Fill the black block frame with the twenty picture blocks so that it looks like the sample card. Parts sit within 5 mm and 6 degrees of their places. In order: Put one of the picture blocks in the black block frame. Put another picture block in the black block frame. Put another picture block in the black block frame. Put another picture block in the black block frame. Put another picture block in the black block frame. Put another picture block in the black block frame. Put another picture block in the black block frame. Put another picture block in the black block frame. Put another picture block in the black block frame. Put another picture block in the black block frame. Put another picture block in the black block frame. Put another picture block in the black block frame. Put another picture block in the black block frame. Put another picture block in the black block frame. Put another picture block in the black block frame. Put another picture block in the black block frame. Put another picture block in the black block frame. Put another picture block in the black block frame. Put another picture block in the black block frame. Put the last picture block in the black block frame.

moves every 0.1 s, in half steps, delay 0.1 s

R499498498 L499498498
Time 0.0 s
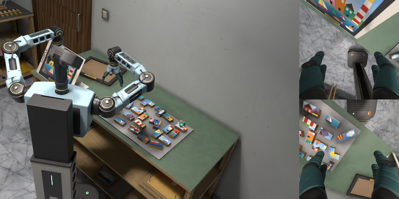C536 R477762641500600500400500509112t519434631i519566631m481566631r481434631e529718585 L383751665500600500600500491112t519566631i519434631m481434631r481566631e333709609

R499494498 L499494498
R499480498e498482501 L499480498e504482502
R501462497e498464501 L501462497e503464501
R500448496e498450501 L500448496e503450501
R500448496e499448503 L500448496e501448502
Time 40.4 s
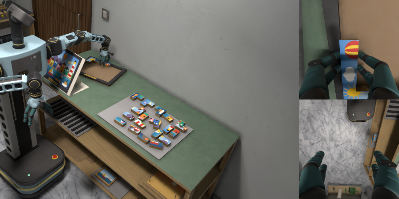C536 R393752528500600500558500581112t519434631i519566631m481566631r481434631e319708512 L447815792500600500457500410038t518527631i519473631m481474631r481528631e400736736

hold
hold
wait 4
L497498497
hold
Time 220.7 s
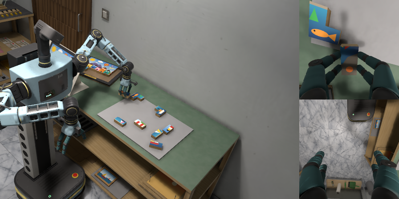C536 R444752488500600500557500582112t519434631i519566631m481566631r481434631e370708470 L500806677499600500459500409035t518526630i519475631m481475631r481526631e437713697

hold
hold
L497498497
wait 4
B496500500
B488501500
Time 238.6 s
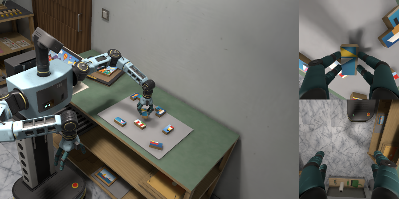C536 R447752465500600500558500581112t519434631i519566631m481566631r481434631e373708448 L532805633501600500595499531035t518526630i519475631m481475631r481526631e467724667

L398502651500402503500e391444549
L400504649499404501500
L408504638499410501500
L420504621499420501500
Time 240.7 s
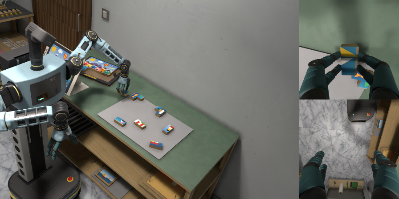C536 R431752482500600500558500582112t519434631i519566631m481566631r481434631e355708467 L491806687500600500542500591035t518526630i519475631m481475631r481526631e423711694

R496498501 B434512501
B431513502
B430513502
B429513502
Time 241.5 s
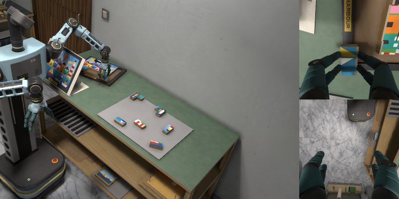C536 R389752527500600500557500582112t519434631i519566631m481566631r481434631e315708509 L447806732500600500541500591035t518526630i519475631m481475631r481526631e382711736

B443511502
B449510501
B456508500
B464507501
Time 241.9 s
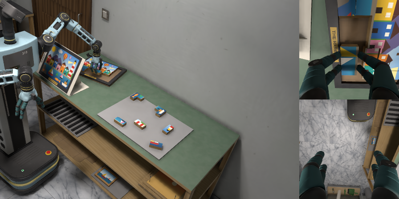C536 R375752542500600500557500582112t519434631i519566631m481566631r481434631e300708525 L433806747500600500541500591035t518526630i519475631m481475631r481526631e366711753

B472505501
B481504500
B490502500
hold
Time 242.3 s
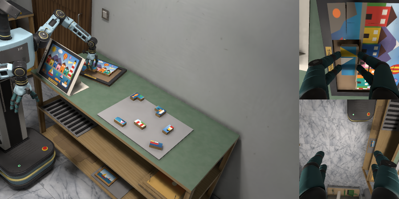C536 R367752550500600500557500582112t519434631i519566631m481566631r481434631e294708532 L425806755500600500541500591035t518526630i519475631m481475631r481526631e360711759

hold
hold
hold
hold
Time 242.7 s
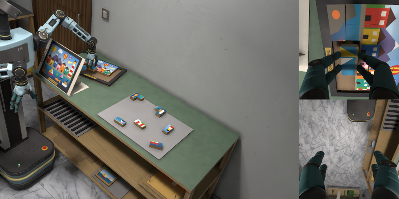C536 R368752549500600500557500582112t519434631i519566631m481566631r481434631e294708531 L425806755500600500541500591035t518526630i519475631m481475631r481526631e360711759

hold
hold
hold
hold
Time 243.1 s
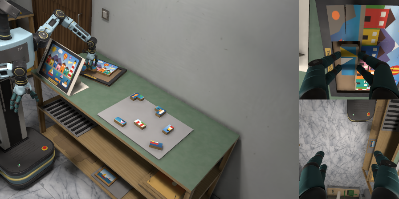C536 R368752550500600500557500582112t519434631i519566631m481566631r481434631e294708531 L425806755500600500540500591035t518526630i519475631m481475631r481526631e360711759

L496504501
L494508503
L494512503
L496512501
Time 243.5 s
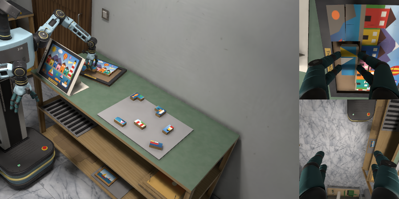C536 R368752550500600500557500582112t519434631i519566631m481566631r481434631e294708531 L425807755500600500541500591035t518526630i519475631m481475631r481526631e360712759

L497514500
L497514500
L497514500
L497514500
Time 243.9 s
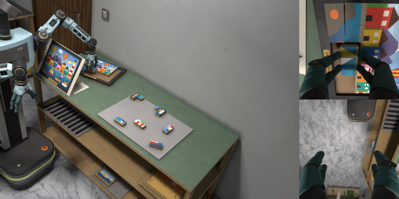C536 R368752550500600500557500582112t519434631i519566631m481566631r481434631e294708531 L425810756500600500540500591035t518526630i519475631m481475631r481526631e361712759

L499512501
L498506507
L498502510
L497498514
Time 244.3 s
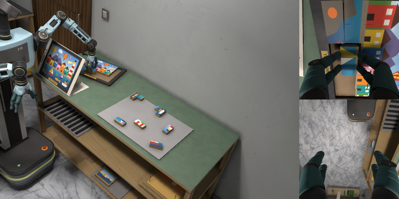C536 R368752550500600500557500582112t519434631i519566631m481566631r481434631e294708531 L425812756500600500541500591035t518526630i519475631m481475631r481526631e362713759

L497498514
hold
Lt500494499i500509498m500509498r500491498
L497498500t500498500i500502500m500503500r500497500
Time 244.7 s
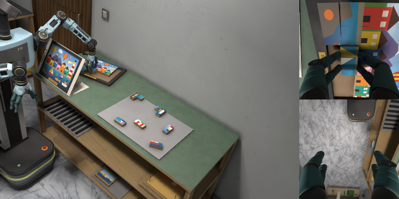C536 R368752550500600500557500582112t519434631i519566631m481566631r481434631e294708531 L425812758500600500541500591035t518526630i519475631m481475631r481526631e362713759

Lt500501500i500499500m500499500r500501500
Lt500502500i500498500m500498500r500502500
Lt500502500
hold
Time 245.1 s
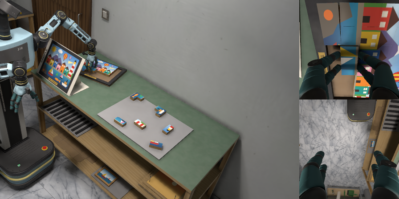C536 R368752550500600500557500582112t519434631i519566631m481566631r481434631e294708531 L425812758500600500541500591039t518528631i519473631m481472631r481528631e362713759

Li500499500m500499500r500501500
hold
Li500498500m500499500r500501500
Lt500501500m500499500
hold
Lm500499500
hold
Lt500501500i500499500m500498500r500502500
L497492500
L497486500i500499500
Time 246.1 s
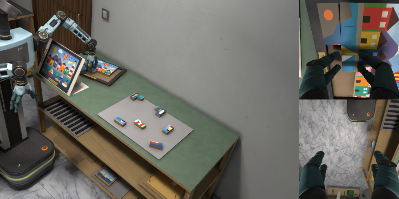C536 R368752550500600500557500582112t519434631i519566631m481566631r481434631e294708531 L425812758500600500541500591043t518530631i519471631m481470631r481530631e362713759

L497482500i500499500
L497482500
hold
hold
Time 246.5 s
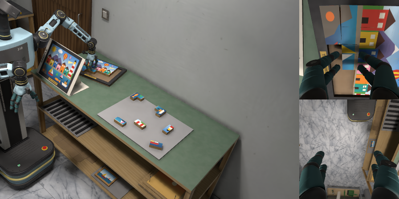C536 R368752550500600500557500582112t519434631i519566631m481566631r481434631e294708531 L425809758500600500541500591044t518530631i519470631m481470631r481530631e361712759

hold
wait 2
B504500500
B510499500
B518498500
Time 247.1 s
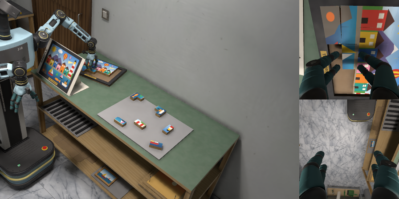C536 R368752550500600500557500582112t519434631i519566631m481566631r481434631e296708530 L425809758500600500540500591044t518530631i519470631m481470631r481530631e362712758

B525498500
B531497500
B537497500
B543496500
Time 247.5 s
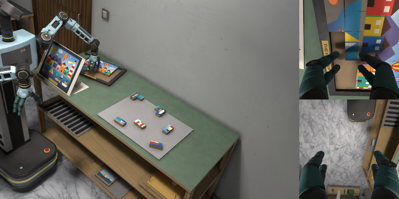C536 R377752542500600500557500582112t519434631i519566631m481566631r481434631e305708522 L434809750500600500541500591044t518530631i519470631m481470631r481530631e372712750

B548496500
B553495500
B557495500
B560495500
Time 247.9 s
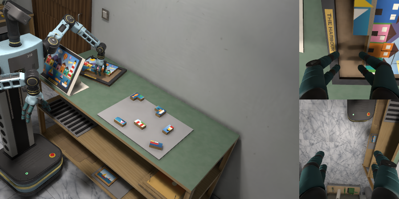C536 R393752529500600500557500582112t519434631i519566631m481566631r481434631e322708508 L450809737500600500541500591044t518530631i519470631m481470631r481530631e388712736

B563495500
B565494500
B566494500
B566494500
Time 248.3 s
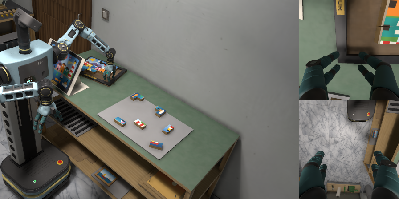C536 R414752512500600500557500582112t519434631i519566631m481566631r481434631e343708491 L471809720500600500540500591044t518530631i519470631m481470631r481530631e409712719

B566494500
L497498500 B565494500
B562495500
B559495500
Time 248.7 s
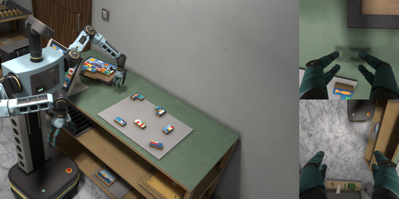C536 R435752494500600500557500582112t519434631i519566631m481566631r481434631e364708474 L492809702500600500541500591044t518530631i519470631m481470631r481530631e430712701

B556495500
B552495500
B547496500
B542497500
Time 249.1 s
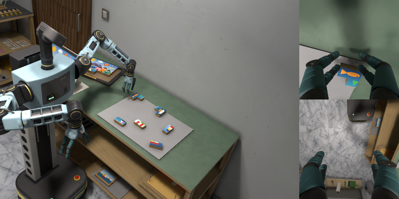C536 R453752479500600500557500582112t519434631i519566631m481566631r481434631e381708460 L510809688500600500540500591044t518530631i519470631m481470631r481530631e447712687

B537497500
B530497500
B523498500
B516499500
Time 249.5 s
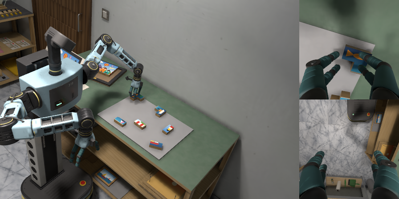C536 R465752469499600500557500582112t519434631i519566631m481566631r481434631e391708451 L522809678500600500540500591044t518530631i519470631m481470631r481530631e457712679

B509499500
hold
hold
hold
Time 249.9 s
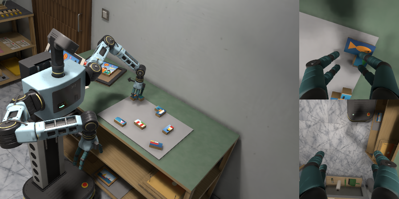C536 R466752468500600500557500582112t519434631i519566631m481566631r481434631e393707450 L523809676500600500540500591044t518530631i519470631m481470631r481530631e459712677

hold
hold
hold
hold
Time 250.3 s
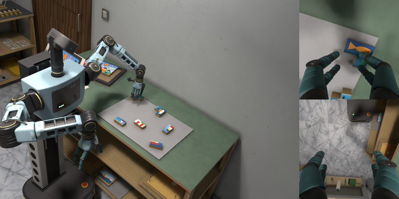C536 R467752468500600500557500582112t519434631i519566631m481566631r481434631e393708450 L523809676500600500541500591044t518530631i519470631m481470631r481530631e459712677

hold
L507492487500510500500
L521488469500520500500
L541486444500540500500
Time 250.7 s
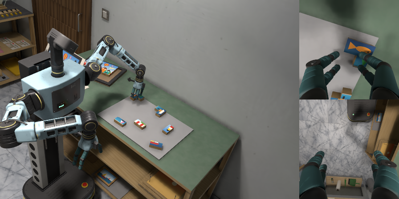C536 R466752468500600500557500582112t519434631i519566631m481566631r481434631e393708450 L524809676500600500542500591044t518530631i519470631m481470631r481530631e460712677

L560486421499556499500
L579488397499574499500
L591490381499586499500
L598494371499594499500
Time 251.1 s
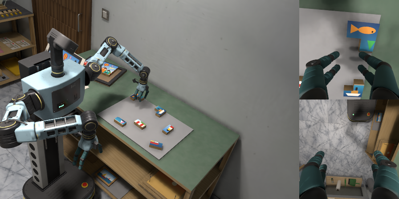C536 R466752468500600500557500582112t519434631i519566631m481566631r481434631e393708450 L534807664500600500568501574044t518530631i519470631m481470631r481530631e469716675

L601496368499596499500
L602498367497596497500
L601498365497596497500
L603500364497596497500
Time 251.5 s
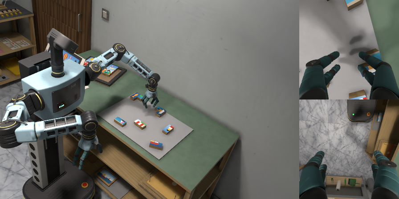C536 R467752468500600500557500582112t519434631i519566631m481566631r481434631e393708450 L550806643499600499595501530044t518530631i519470631m481470631r481530631e485725668

L603502364499596499500
L603504364499598499500e599564387
L601506365499596499500e595552368
L592506376499588499500
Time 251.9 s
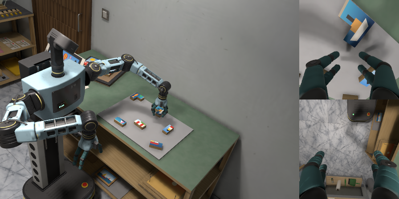C536 R466752468500600500557500582112t519434631i519566631m481566631r481434631e393708450 L567807623498600498598502478044t518530631i519470631m481470631r481530631e502736652

L582508392500578497500
L562508417500560497500
L543512440500544497500
L523508467
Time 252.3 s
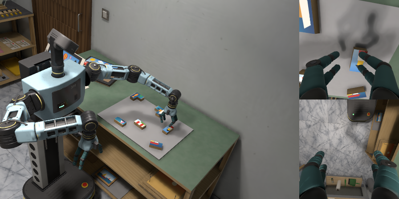C536 R467752468500600500557500582112t519434631i519566631m481566631r481434631e392708450 L579809606496600498581502441044t518530631i519470631m481470631r481530631e511740632

hold
hold
hold
hold
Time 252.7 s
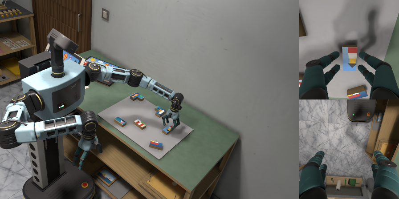C536 R466752468500600500557500582112t519434631i519566631m481566631r481434631e392708450 L582810603497600498576501435044t518530631i519470631m481470631r481530631e512741629

hold
L497500500
L499506501
L499510501499500499500
L500512500
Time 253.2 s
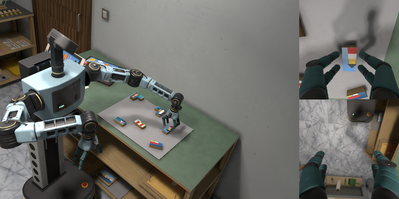C536 R466752468500600500557500582112t519434631i519566631m481566631r481434631e392708450 L582811603497600498576501435044t518530631i519470631m481470631r481530631e512741628

L499514499
L497514500
L497514500
L496514501
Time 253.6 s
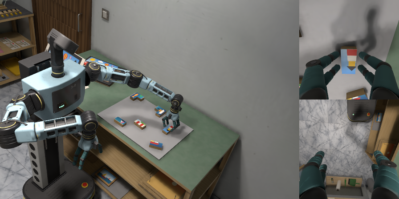C536 R466752468500600500557500582112t519434631i519566631m481566631r481434631e392708450 L582813603497600498576501435044t518530631i519470631m481470631r481530631e512742628

L497514500
L497512500
hold
hold
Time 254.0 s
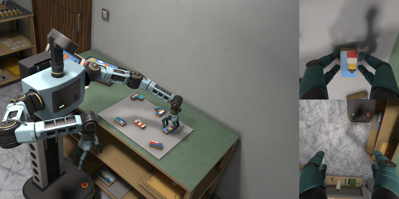C536 R466752468500600500557500582112t519434631i519566631m481566631r481434631e392708450 L582816603497600498576501435044t518530631i519470631m481470631r481530631e512743627

hold
Lt500490500i500511500m500510500r500490500
Lt500498500i500504500m500504500r500496500
Lt500498500
Lt500498499i500504499m500503499r500498499
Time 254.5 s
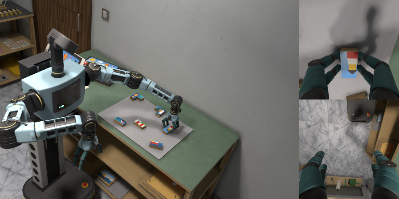C536 R466752468500600500557500582112t519434631i519566631m481566631r481434631e392708450 L582816603497600498576501435036t518526631i519474631m481474631r481526631e512743627

Lt500493499i500510498m500509498r500491498
Lt500489498i500515496m500515496r500485496
Li500516496m500515496r500485496
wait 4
L494496500
hold
hold
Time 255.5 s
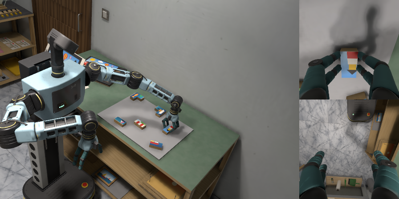C536 R466752468500600500557500582112t519434631i519566631m481566631r481434631e392708450 L582816603497600498576500435035t518525631i519474631m481474631r481525631e512743627

hold
hold
L497486500
L497474500
L497454500
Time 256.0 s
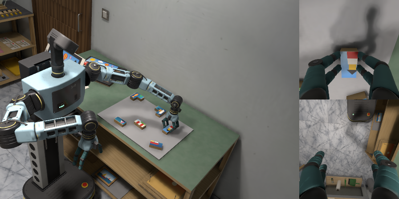C536 R466752468500600500557500582112t519434631i519566631m481566631r481434631e392708450 L582815603497600498576501435035t518525631i519474631m481474631r481525631e512742628

L494444503
L493448513500490500500
L488464525500478500500
L479476548500458500500
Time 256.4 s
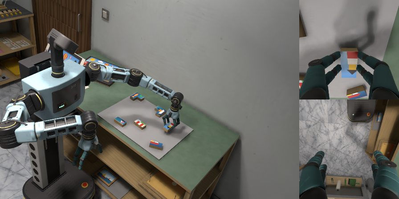C536 R466752468500600500557500582112t519434631i519566631m481566631r481434631e392708450 L581807605498600498579500438035t518525631i519474631m481474631r481525631e511739632

L471484569500438500500
L464486590500420500500
L461488604500408500500
L458490612500400500500
